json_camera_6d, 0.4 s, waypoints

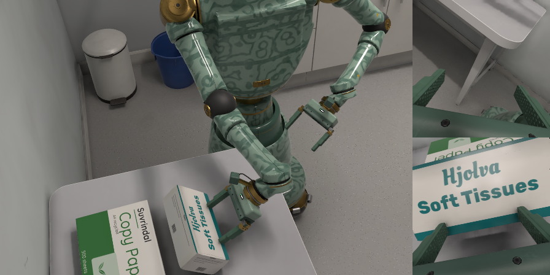R 31 230 1376, -73 60 33, -26 -69 68, 110. L 319 -3 1679, -67 74 3, -66 -61 43, 110. Camera 1228, -7 -69 -72
{"right": {"position": [0.031, 0.230, 1.376], "rotation": [-0.627, -0.411, -0.662, -0.261, -0.690, 0.675], "gripper": 0.110}, "left": {"position": [0.319, -0.003, 1.679], "rotation": [-0.339, -0.266, -0.903, -0.663, -0.614, 0.429], "gripper": 0.110}}

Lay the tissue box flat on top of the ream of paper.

{"right": {"position": [0.017, 0.234, 1.375], "rotation": [-0.620, -0.412, -0.668, -0.266, -0.690, 0.673], "gripper": 0.110}, "left": {"position": [0.318, -0.003, 1.679], "rotation": [-0.340, -0.266, -0.902, -0.662, -0.613, 0.431], "gripper": 0.110}}
